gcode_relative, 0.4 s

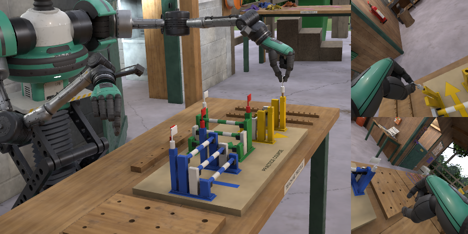R 570 -157 972, 35 -24 -91, 74 -52 42, 12, tips 15 28 124, 15 66 125, 6 43 74, -10 40 66, -21 39 60. L 685 450 994, 9 1 -100, -93 -35 -9, 0, tips 15 -41 124, 16 -53 125, 6 -45 63, -10 -42 56, -22 -42 51. Base. Camera 1465 -858 1345, -67 68 -30, 73 68 -6

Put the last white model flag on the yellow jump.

T1 G91 G1 X0.0 Y0.0 Z0.0 A0.0 B0.0 C0.0 S11.6
T2 G91 G1 X0.6 Y0.3 Z-4.7
